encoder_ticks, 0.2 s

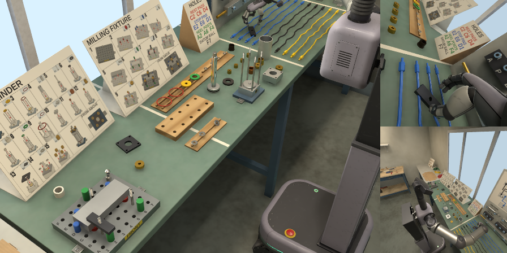R joints 93 64 72 67 -56 -49 -48, 574 -348 888, 0 0 -100, 79 61 0, 37, tips 13 14 104, 20 64 105, 5 64 105, -8 34 55. Torso joints 754. Base. Camera -220 1324 1819, 43 -63 -65, -83 -56 -1
3111,2775,2871,2814,1415,1492,1498,37,13,14,104,20,64,105,5,64,105,-8,34,55,754,0,0,2048

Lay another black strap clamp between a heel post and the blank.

3077,2755,2877,2770,1445,1501,1456,38,12,13,104,20,65,105,5,64,105,-8,34,55,754,0,0,2048
